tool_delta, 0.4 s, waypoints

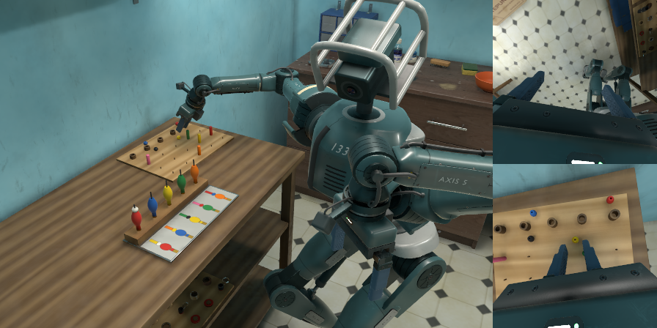R -253 754 1482, -44 87 22, 45 0 89, 29. L 175 541 536, 0 100 0, -33 0 94, 110. Base. Camera 822, -1 53 85, 100 2 0

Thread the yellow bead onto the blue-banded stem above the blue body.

R500499550500500500500 L500500500 B500500500
